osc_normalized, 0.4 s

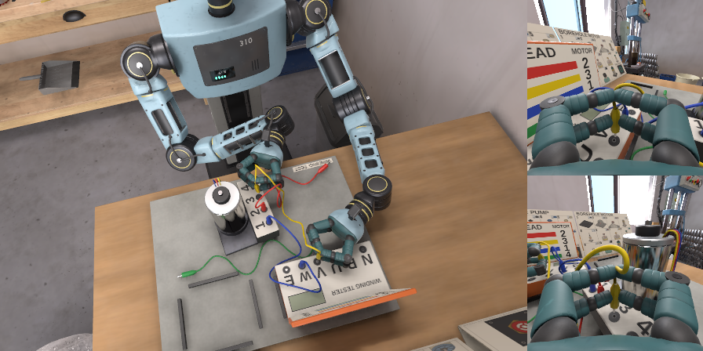R 464 -58 132, 81 -58 2, -58 -81 0, 0, tips 19 -5 108, 19 6 108, -19 11 108, -19 -11 107. L 669 19 131, 45 -89 1, -89 -45 0, 0, tips 19 5 109, 19 -7 109, -19 -10 107, -19 11 108. Base. Camera 818 -99 848, -47 9 -88, 31 95 -7

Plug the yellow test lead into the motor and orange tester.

[0.028, 0.000, -0.081, -0.063, 0.046, 0.000, 1.00, 0.000, 0.000, 0.000, 0.000, 0.000, 0.000, 0.000, 0.000, 0.000, 0.000, 0.000, 0.000, 0.016, -0.019, -0.079, 0.028, 0.007, -0.007, 1.00, 0.000, 0.000, 0.000, 0.000, 0.000, 0.000, 0.000, 0.000, 0.000, 0.000, 0.000, 0.000, 0.000, 0.000, 0.000]
